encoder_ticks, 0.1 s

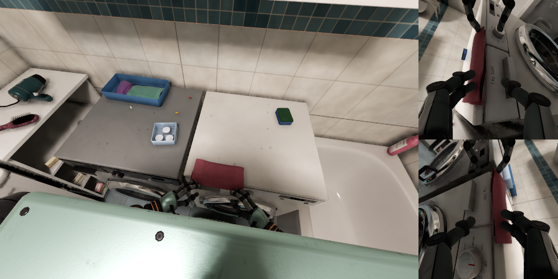R joints -51 0 118 88 -46 -88, 266 -70 843, 62 72 -30, 41 3 91, 44, tips 0 -32 146, 12 30 147, -12 30 146. L joints -49 7 118 91 -45 -85, 271 89 845, 60 -74 -31, -41 5 -91, 44, tips 0 31 146, 12 -30 146, -12 -29 146. Torso joints 739. Base. Head 9 57. Camera 118 10 1487, 53 8 -84, 15 -99 0
1472,2053,3392,3044,1522,1047,44,0,-32,146,12,30,147,-12,30,146,1490,2132,3393,3079,1538,1076,44,0,31,146,12,-30,146,-12,-29,146,739,0,0,2048,2145,2700

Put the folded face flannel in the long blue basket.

1488,2010,3394,2994,1554,1073,44,0,-32,146,12,30,147,-12,29,146,1513,2098,3392,3033,1561,1106,44,0,31,146,12,-30,146,-12,-29,146,739,0,0,2048,2144,2700
